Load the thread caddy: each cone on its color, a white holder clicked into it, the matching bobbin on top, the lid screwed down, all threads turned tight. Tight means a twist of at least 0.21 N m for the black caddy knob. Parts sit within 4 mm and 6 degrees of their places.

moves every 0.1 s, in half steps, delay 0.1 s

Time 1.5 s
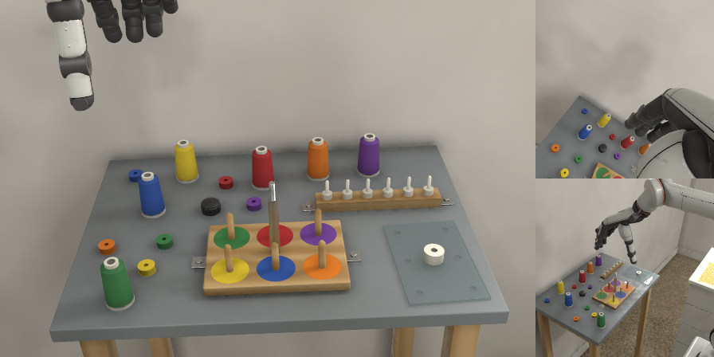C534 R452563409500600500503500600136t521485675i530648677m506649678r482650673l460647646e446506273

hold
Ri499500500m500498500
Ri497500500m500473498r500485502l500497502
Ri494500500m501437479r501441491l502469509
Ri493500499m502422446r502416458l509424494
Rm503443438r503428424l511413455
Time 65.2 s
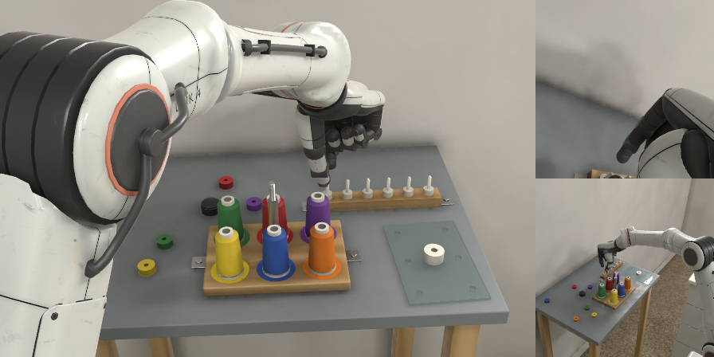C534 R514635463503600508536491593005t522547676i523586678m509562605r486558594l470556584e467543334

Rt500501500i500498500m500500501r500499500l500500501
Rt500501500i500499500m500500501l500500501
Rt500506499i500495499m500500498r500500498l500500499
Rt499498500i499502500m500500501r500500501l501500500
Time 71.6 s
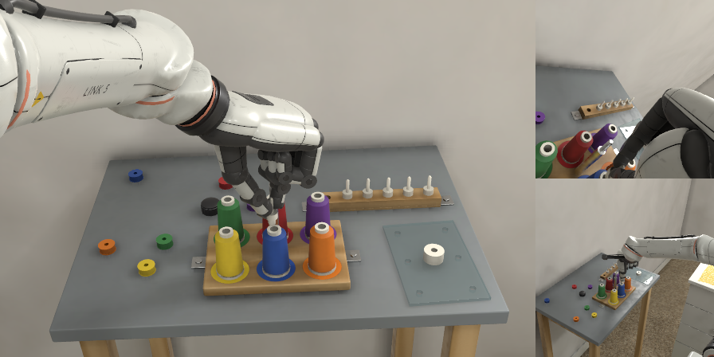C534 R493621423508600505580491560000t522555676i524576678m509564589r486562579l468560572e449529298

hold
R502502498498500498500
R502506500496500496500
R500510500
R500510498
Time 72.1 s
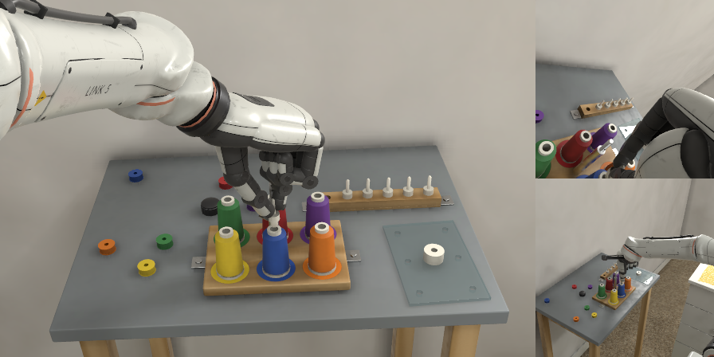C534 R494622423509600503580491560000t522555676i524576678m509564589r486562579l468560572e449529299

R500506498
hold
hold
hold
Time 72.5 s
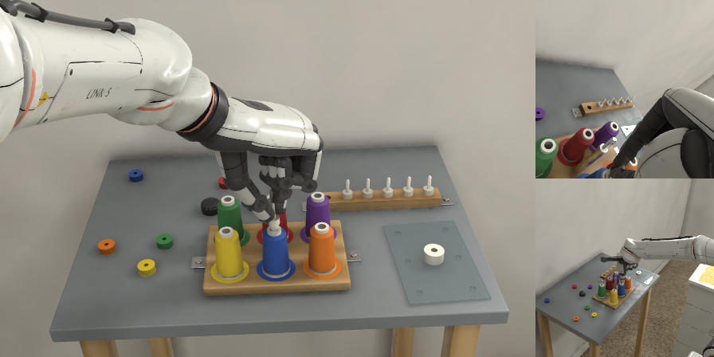C534 R493623423509600503580491560000t522555676i524576678m509564589r486562579l468560572e449529300

R500508498t503511497i501489496
R500514498t503510497i501490497
R500518496t503509497i501491497
R500520496t502508498i501492498
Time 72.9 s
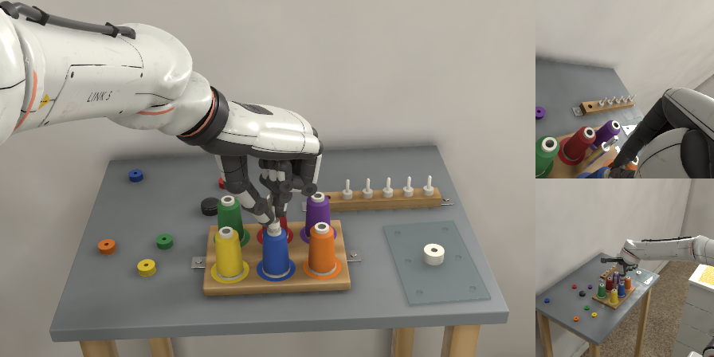C534 R493625423509599503580490560000t522555676i523576678m509564589r486562579l468560572e449529300

R500524496t502507498i501492497
R500526496t501506498
Ri501492497
R500518496t501505499
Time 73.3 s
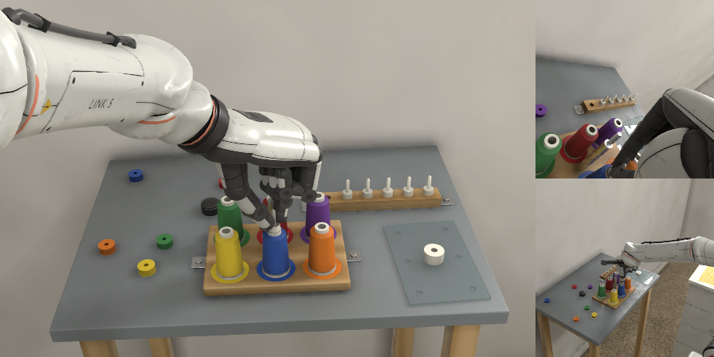C534 R493627423510599504579490560000t523556675i523577678m509564589r486562579l468560572e449529301

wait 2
R502508498t501502499i501496499
R502502498t500500499i500499500
R500500498t500499500i500501500
R500498498t500499500i500502500
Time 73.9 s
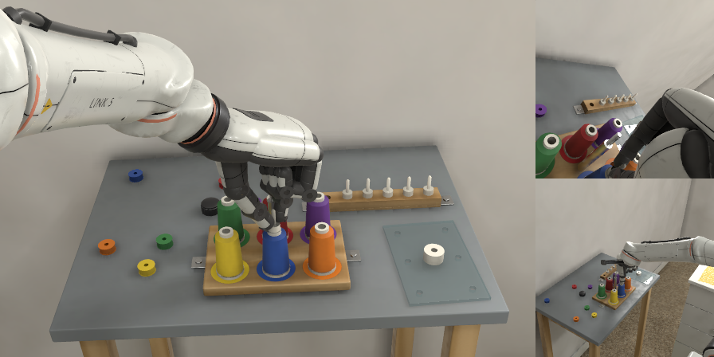C534 R493627423509600503580491560000t523554675i523577679m509564589r486562579l468560572e449529301

R500480498t500498500i500503500
R502458500t500497500i499503500
R508432508500496500500t500494500i499506499m500498504r500498505l501497503
R515424519500490500500t499496501i499505500m500499505l500498503
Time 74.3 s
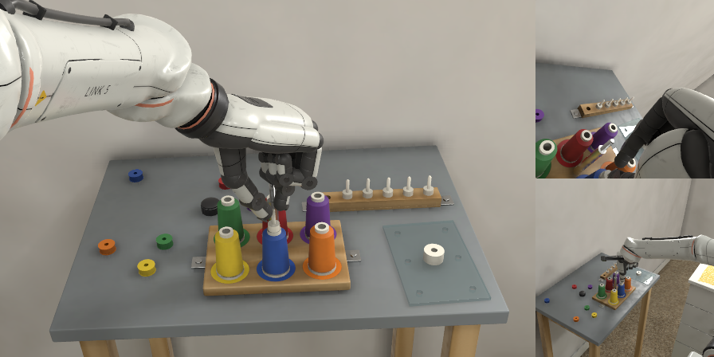C534 R494621423509600503579491560000t522552676i523580678m509564589r486562579l468560572e449529299

R532440544500482502500m500498510r500497510l500498506
R548472565500478502500m500499506r500499506l501499504
R560506580502474502500m500500503r500500505l502497505
R561526584504470500500m500500503r500500503l502498505
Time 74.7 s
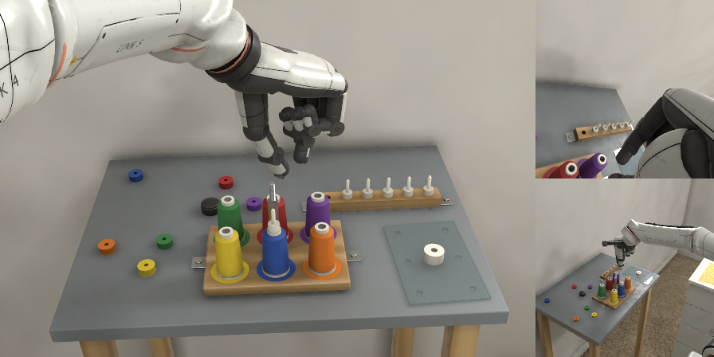C534 R501611434508600504570492571003t522548677i522585678m509562599r486558589l469557578e451529304

R561542582504468500500t500499500r500500503l501498504
R558550577504468502500r500500503l500500503
R556558573504472502500m499500503r500499502
R552562567506476500500m499500503l500501502
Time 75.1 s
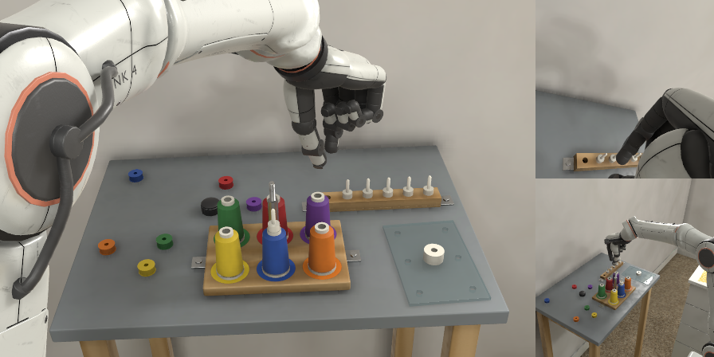C534 R514620452505600505552493585004t522548677i522585678m509562601r486559592l470555583e460535321

R541560554506480500500m499500503r500499501
R530554540506486500500m500500503
R517540521504492500500m500500502
R508528506
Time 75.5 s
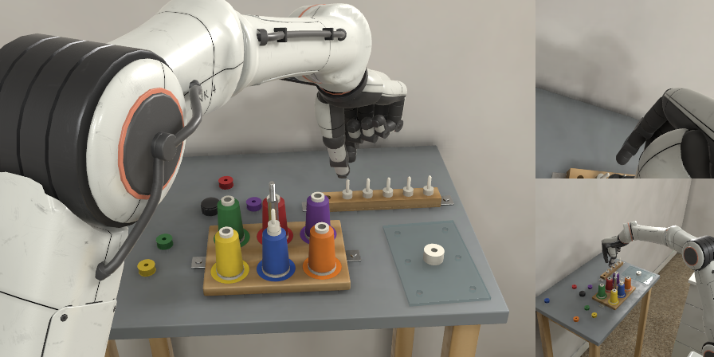C534 R522632463503600507540493591004t522547676i522585678m509562605r486557594l469555585e469543334

R500514500
hold
hold
hold
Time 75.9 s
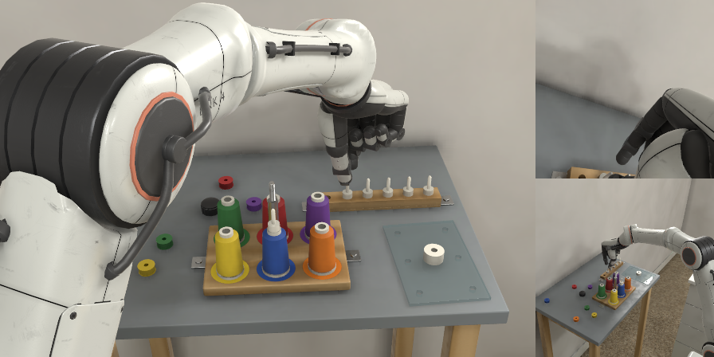C534 R522635463503600508539492592004t522547677i522585678m509562606r486557594l469555585e470545336

hold
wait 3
R498516498t500502499i500497499
R498534500t500505499i501493498m500500497r500500498l501500498
R498538500t500501500i500498500m500501500r500499500l501500500
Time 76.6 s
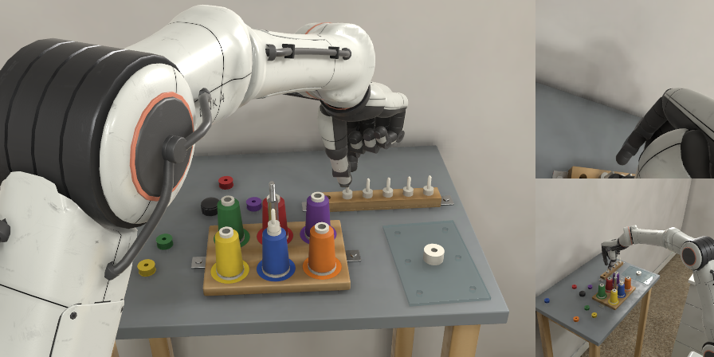C534 R522638463503600508539492592002t522549676i522583678m509562606r486557594l470555585e470545336

R498526498t500503499i500497499m500500498r500500499l500500498
R498512498t500505499i500496499m500500495r500500496l501500496
R500502498t500499501i500503501m500500501r500500501l500500501
R500498498i499505501
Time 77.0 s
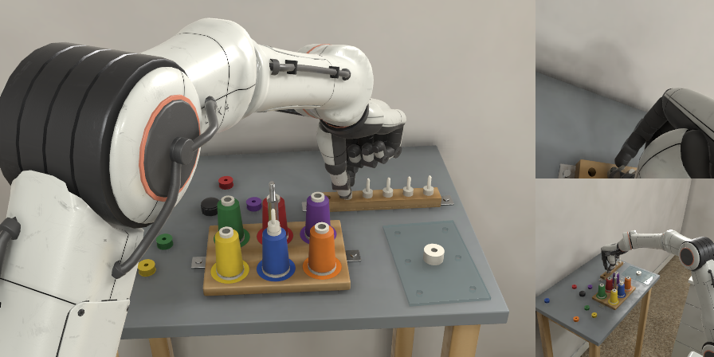C534 R522643464503600508539492592000t522553675i523578677m509562601r486557591l470555582e471546338

Rm500500503r500500503l500500503
Rt500502500i500498500m500500501
Rt500506500
Ri501496500
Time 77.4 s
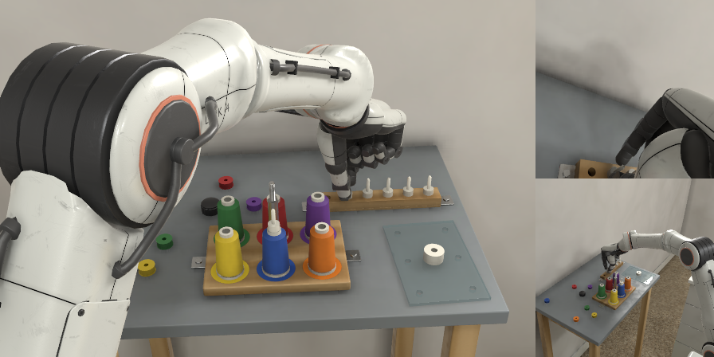C534 R522643464503600508539492592000t522551677i522582678m509562605r486557594l470555585e471546338

Rt500505500i501496500
Rt500505500i501496500
Rt500502499i500498499
Rt501508497i501493497m500500497r500501497l500501498
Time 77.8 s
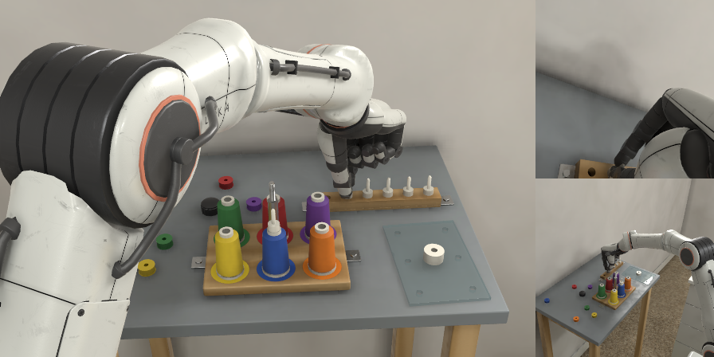C534 R522643464503600508539492592000t522556677i523579679m509562605r486557594l470555585e471546338

Rt501513495i502488495m500499495r500500496l501500496
Rt501514495i502487495r500500496l501501496
Ri502487495m500500495r500500496l501501496
R500494498m500500495r500500496l501501496
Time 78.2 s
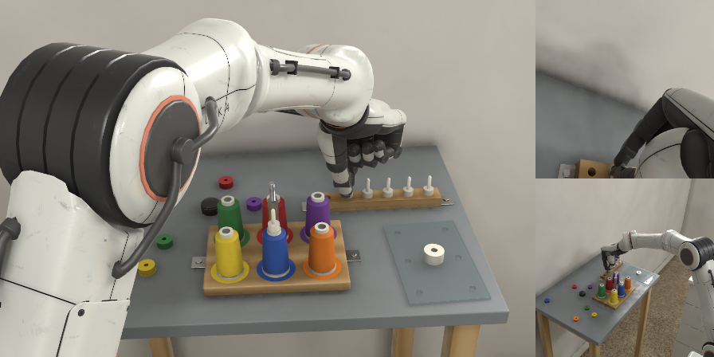C534 R522643464503600508539492592000t522557676i523578677m509561601r486557590l470556581e471546338

R500480498r500500496
R498462498m500500496r500501496l500501497
R494454496m500500496r499501496l500501497
R488456491500504500500
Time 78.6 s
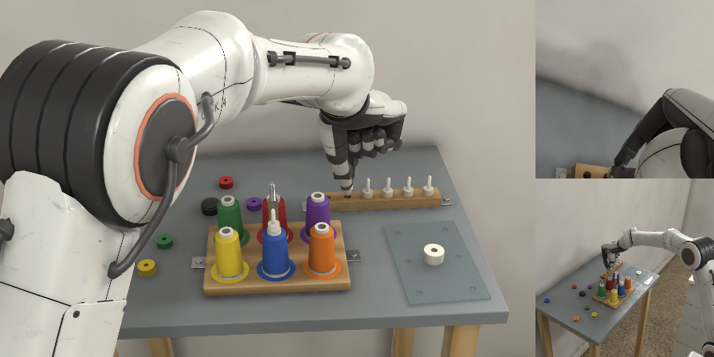C534 R522638463503600508539491592000t521557676i523578677m509562595r486558585l470557576e470545337

R471460476500516500500m500500496r499501496l500501497
R454458463500524500500
R444460457500530498500m500501497r500502498l500501498
R444466457498536498500
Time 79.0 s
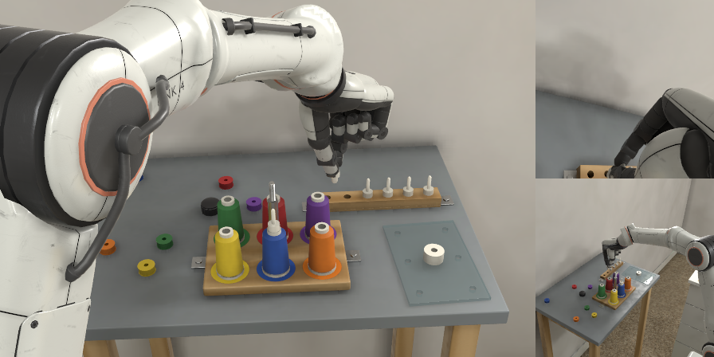C534 R515629458504600508551491586000t521557676i523578677m509562591r486559581l469559573e465540330

R446472459498536500500m500502498r500502499
R446472459498536500500
R446474457498534500500
R448476459498532500500
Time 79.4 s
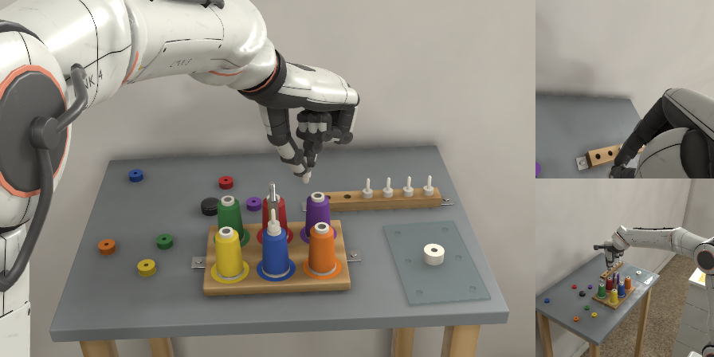C534 R503623449506600507572490569000t521557676i523578677m509564589r486560580l469559573e456535322

R452482461498526500500
R458490468496518500500
R473502476496510500500
R487510487
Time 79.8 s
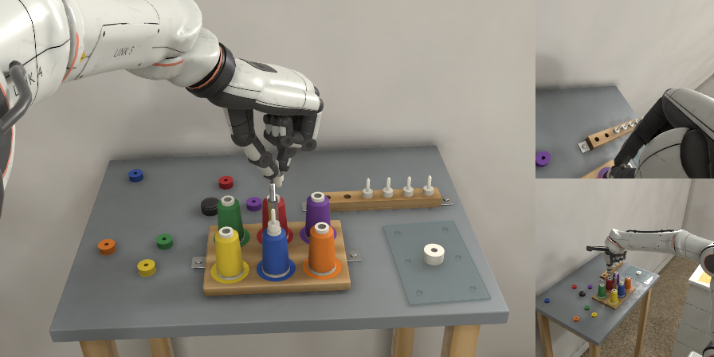C534 R494620442508599506583490555000t521557676i523578677m509564589r486560580l469559573e451532316

R494508494498502500500
R498502498
R500500498498500502500
hold
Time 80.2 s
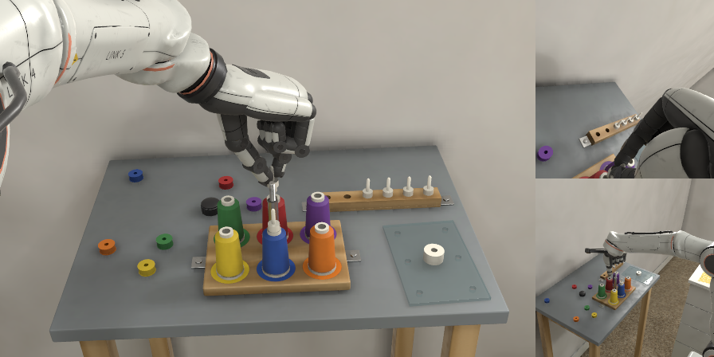C534 R493621441508600505583490554000t521557676i523578677m509564589r486560580l469559573e451532316

hold
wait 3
R502498498
Rt503513496r499501499
hold
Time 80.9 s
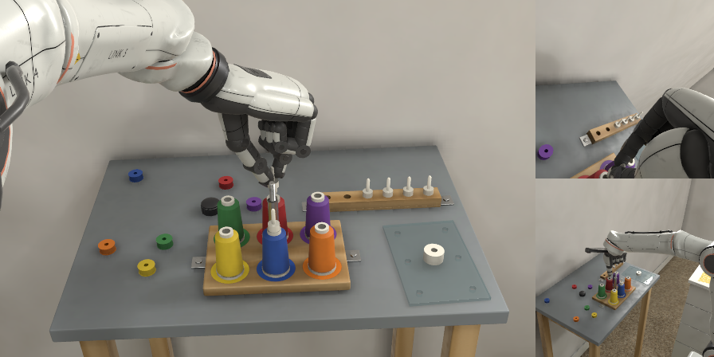C534 R493621441508600504583491554000t521557676i523578677m509564589r486560580l469559573e451532316

hold
R500504498
R498510498500500502500
R498512498
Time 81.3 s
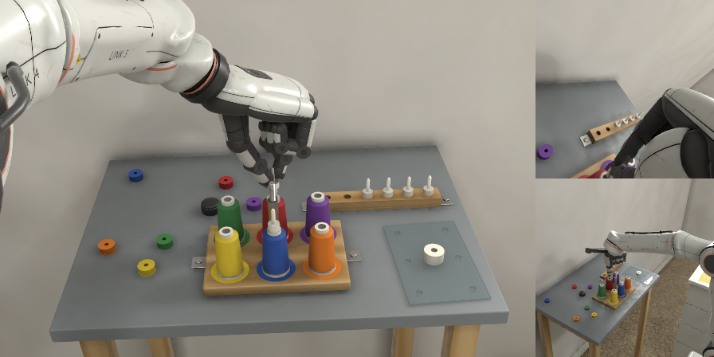C534 R493622441507600504583491554000t522557676i523578677m509564589r485561579l469559572e451532316

R500508498
R500504498
hold
hold
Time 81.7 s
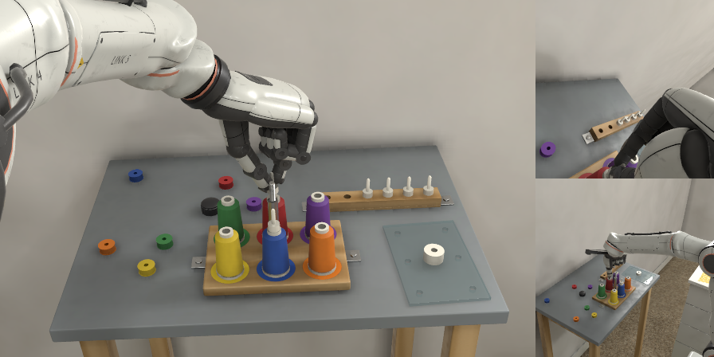C534 R493624441507600504584492554000t522557676i523578677m509564589r485561579l469559572e451533317

R502508498t501511496i501490497
R502514498t501510496i501491497
R500520496500500502500t501509497i501492498
R500524496t501507498i501492498
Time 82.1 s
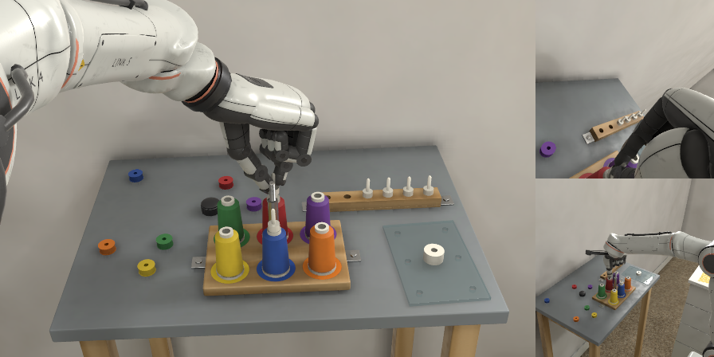C534 R493625441507600505583492555000t522557676i523579678m509564589r485561579l469559572e451533317

R500526496t501506499i501493498
R500530496t501505499
R502528496
hold
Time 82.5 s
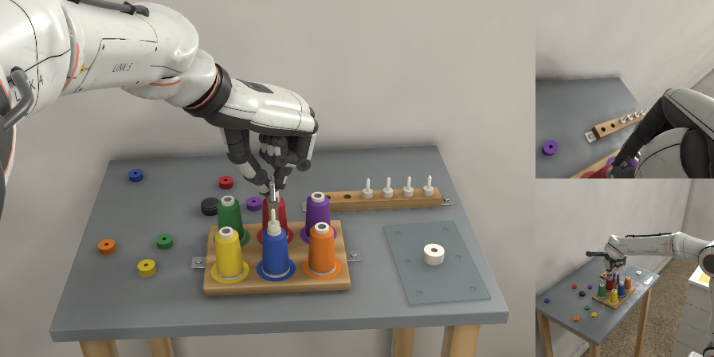C534 R493626441506600505583492555000t522558676i523579678m509564589r485561579l469559572e451533317

hold
Ri501493498
Rt500504499i501495499
R500510498t500501500i500498500
R500502498t500499500i500501500
R500500498t500498500
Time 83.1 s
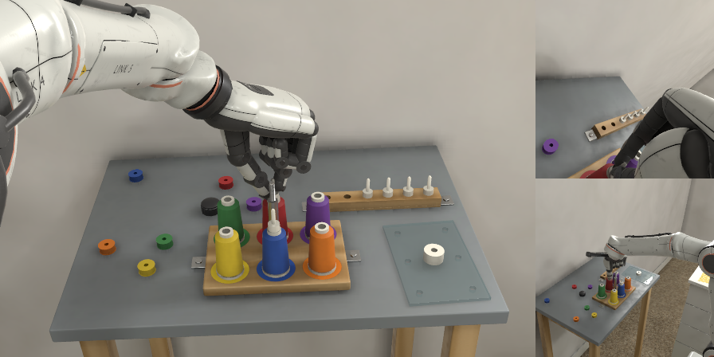C534 R493627441506600505584492554000t521557676i523580679m509564589r485561579l469559572e451533318

R500498498t500498500i500502500
R500482498t500497500i499503500
R502464498t500494500i499505499m500499502r500499502l500499502
R506446502500496500500t500494500m500501505l500500504
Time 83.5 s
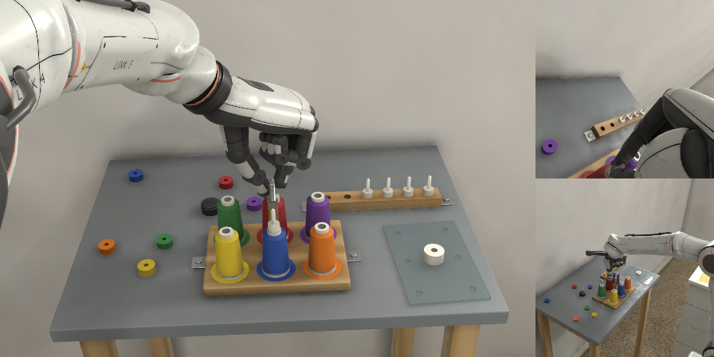C534 R493624441506600504584493554000t521554676i523582678m509564589r485561579l469559572e451533317

R514444507500490500500i500503500m500499507r500497508l500498505
R535462518500482500500t500497501m500498511r500498506l501497508
R556488531500474500500
R564508538502468500500m499501505r501498505l501501504
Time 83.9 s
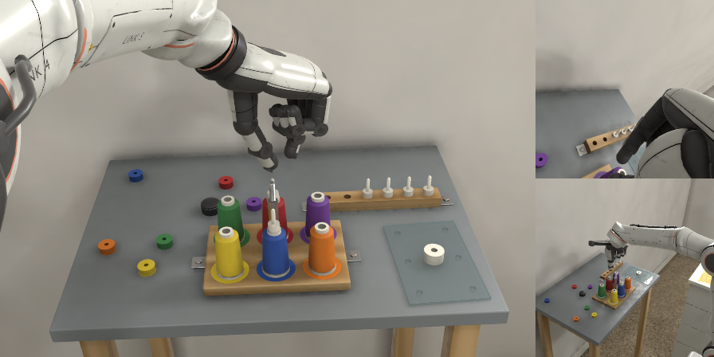C534 R498615444506600504578493563004t521548677i522586678m509562599r486558587l469556580e452532316

R564518536502466500500m499500503l501500502
R558524531502466498500m500500503r500499504l501500502
R556526531504466498500r500500503
R556528531504464500500m500500502l501499502
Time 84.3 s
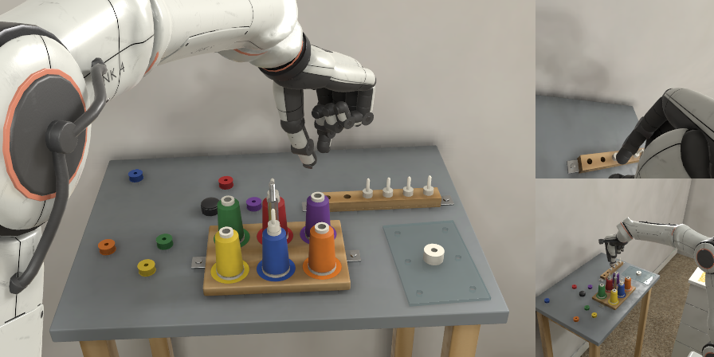C534 R511620452504600505559493580004t521548677i523586678m509562604r486556591l470556583e459535322

R556532529504464500500r500501502
R556536531504466498500
R556538531504470500500
R551538527504474500500
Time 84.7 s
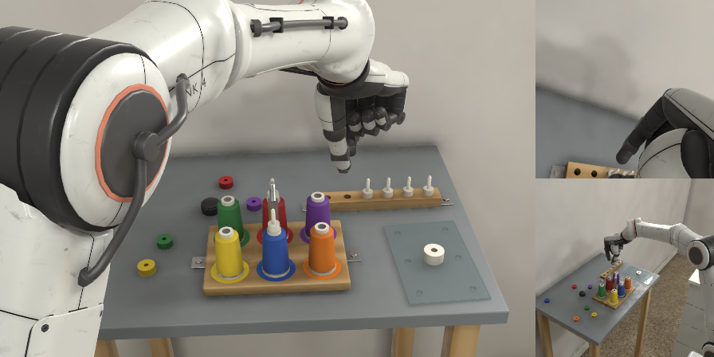C534 R522627459503600507536493593004t521548677i523585678m509562605r486557594l470555585e467541330

R541536522504480500500
R525528513504488500500
R512522505
R504510500
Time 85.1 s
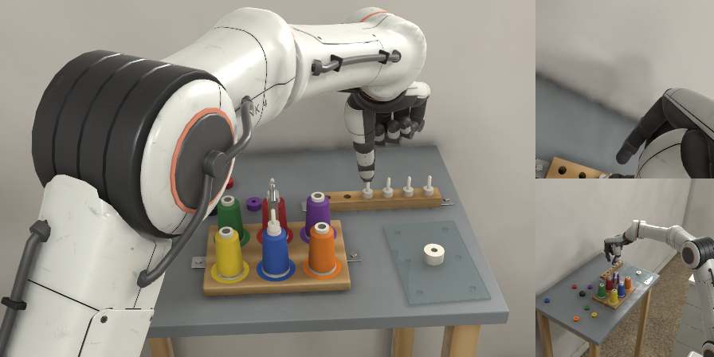C534 R530634464502600508524492597004t521548677i523585678m509562605r486557594l470555585e476548337

hold
hold
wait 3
R496498498
hold
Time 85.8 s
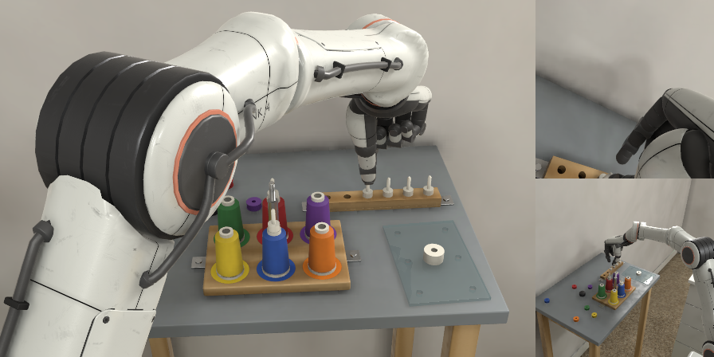C534 R530635464502600509524491597004t521548677i523585678m509562605r486557594l470555585e476548338

hold
hold
R500516498t500503499i499499499
R500534500t500507498i500495498m500500498r500501497l500501498
